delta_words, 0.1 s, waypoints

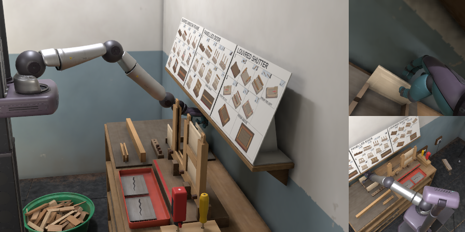R 147 771 1918, 32 94 8, 92 -33 21, 27, tips 15 26 124, 24 69 125, 6 68 125, -10 40 66, -21 39 59. Camera 1653, 1 35 94, 100 -3 0

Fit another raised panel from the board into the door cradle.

R down 35 away 1 tipleft 1t500499500i500499500m500501500r500500499l500500500
